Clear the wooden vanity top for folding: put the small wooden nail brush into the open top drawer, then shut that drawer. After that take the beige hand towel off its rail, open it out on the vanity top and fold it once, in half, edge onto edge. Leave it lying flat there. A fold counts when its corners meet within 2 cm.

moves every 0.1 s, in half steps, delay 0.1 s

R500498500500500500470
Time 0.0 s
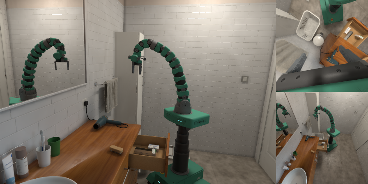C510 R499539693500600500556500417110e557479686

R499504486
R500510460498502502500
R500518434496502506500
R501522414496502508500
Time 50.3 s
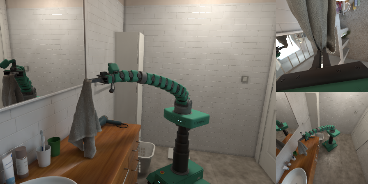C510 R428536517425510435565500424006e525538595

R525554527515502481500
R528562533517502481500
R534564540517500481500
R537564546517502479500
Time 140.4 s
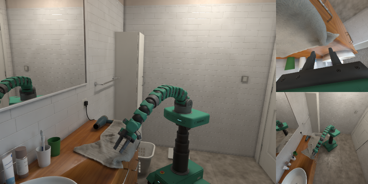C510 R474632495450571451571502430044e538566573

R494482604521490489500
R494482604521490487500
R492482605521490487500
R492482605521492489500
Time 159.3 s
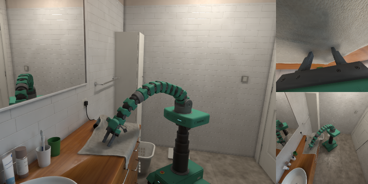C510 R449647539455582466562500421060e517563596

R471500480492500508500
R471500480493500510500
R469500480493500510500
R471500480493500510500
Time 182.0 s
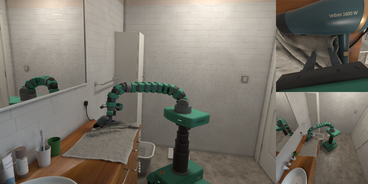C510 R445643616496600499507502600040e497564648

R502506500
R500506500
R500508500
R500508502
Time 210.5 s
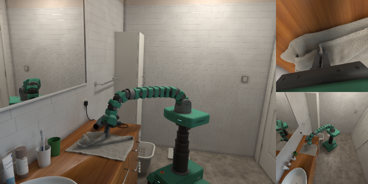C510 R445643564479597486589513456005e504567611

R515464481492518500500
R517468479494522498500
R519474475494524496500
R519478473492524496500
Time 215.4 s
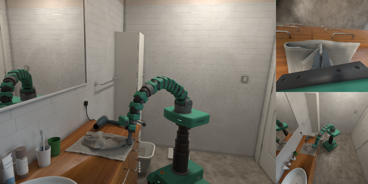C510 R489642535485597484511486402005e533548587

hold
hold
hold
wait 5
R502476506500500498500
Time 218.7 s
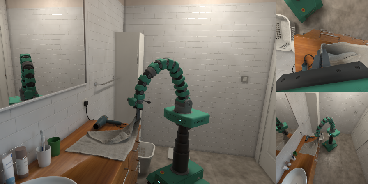C510 R504624607497600498524499403005e541514628

hold
hold
hold
hold
R507512512502506500500
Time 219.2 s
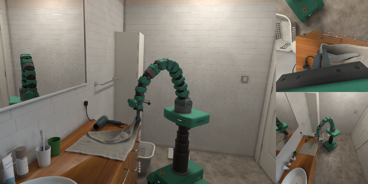C510 R505626608496600498524499403005e541514629

R511528523500514500500
R514538529500518500500
R514538529500518500500
R509538524500514500500
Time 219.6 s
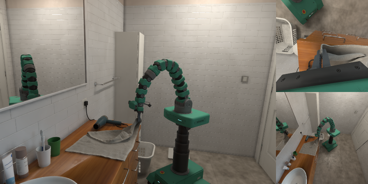C510 R507632613497600498515499401005e540517629

R509536518500512500500
R509532512500510500500
R505526510500508500527
R500514506500506500500
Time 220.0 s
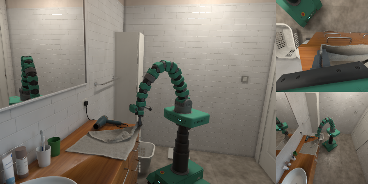C510 R509640617497600499506499400005e538522630

R500502502
hold
R502494500
R502474500
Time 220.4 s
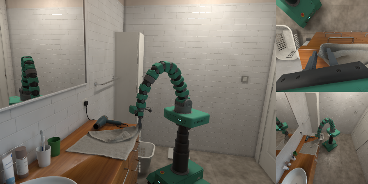C510 R509642617497600499503499400032e537524630

R500450500500500500518
R500432496500496500500
R499428490500490500500
R503444482500482500500
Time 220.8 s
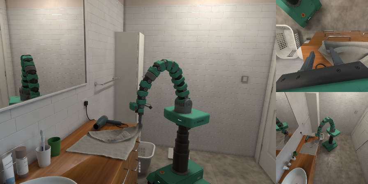C510 R509631616496600498505499400050e543515632

R500462472500472502500
R502472468502468500500
R502476468502466500500
R500478466500466502500
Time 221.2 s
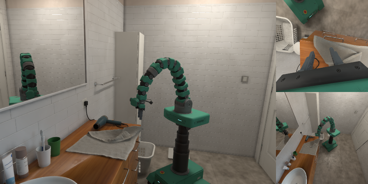C510 R509624611496600498523499403050e545512631

R500476466500466502500
R502476468500466500500
R502478468500468500500
R502478470500468502500
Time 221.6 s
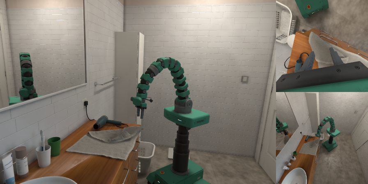C510 R509619604496600498548500412050e546510628

R502478470500470502500
R501482476500476500500
R499488482500484500500
R502494492500492500500
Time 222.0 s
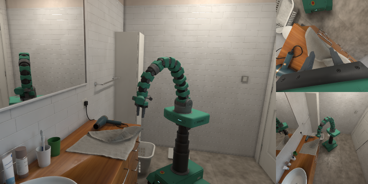C510 R509615597496600497567501426050e547509626

hold
R502498502
hold
R498498500500498500496
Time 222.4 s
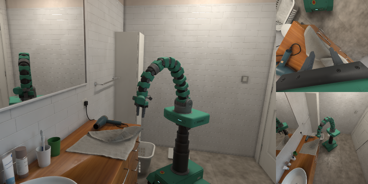C510 R509615596496600497569501428050e547509625

R485502487500496500500
R468506472498494502500
R452514457498490502500
R439516445498486502500
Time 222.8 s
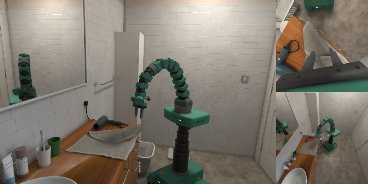C510 R504616592495600497572501430046e544511623

R430516436498486504500
R428518436498486504500
R429520438498484504500
R431528440498486504500
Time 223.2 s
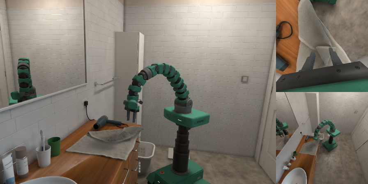C510 R489620578495600496579502439046e533520614

R441540443498488504500
R445548451498490504500
R462550466498494504500
R479546479
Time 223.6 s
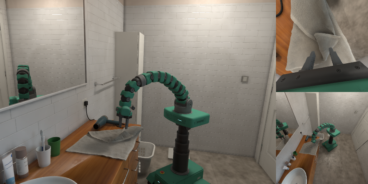C510 R476630567494600496584503445046e523535604

R489538489498498502500
R498538496
R500538500
R502530500
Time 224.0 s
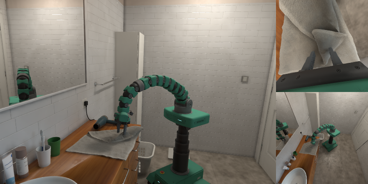C510 R474640564494600495584503446046e520546600

R500516500
hold
hold
R502496500500500500460
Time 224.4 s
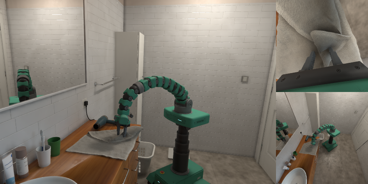C510 R474643564493600495584503446046e519547600

R502496502500500500460
R500496502500500502460
R500496500500500502477
hold
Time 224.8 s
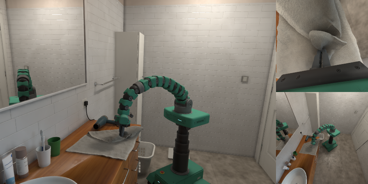C510 R474643564492600495584504446006e520547600

hold
hold
hold
R494474504498508500500
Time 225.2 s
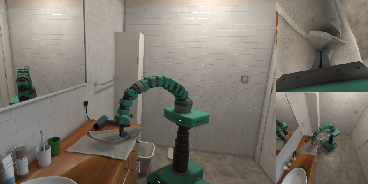C510 R474643564493600495584504446004e520547600

R488448507498516500500
R484428507498522500500
R480422507498528500500
R477422517496530498500
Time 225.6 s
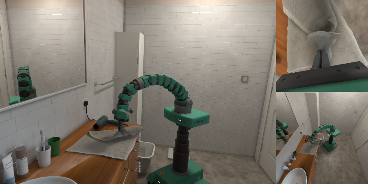C510 R470629566492599494574502433004e520540603

R471426522496530500500
R470432530498532500500
R470438536498532500500
R466440540496532500500
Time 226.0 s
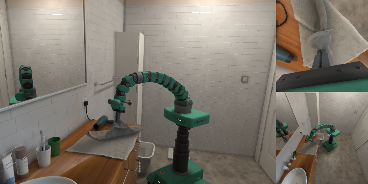C510 R464614572490599494557500418004e518533608

R466444542496532500500
R468452544496532502500
R470456546496532502500
R471462550496532500500
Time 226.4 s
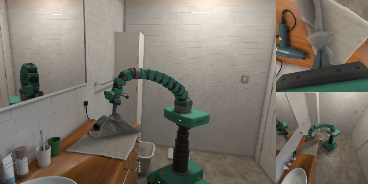C510 R456604581488599493535497406004e516529615

R471470552496532500500
R475478555498532502500
R477482557498532502500
R475488561496532500500
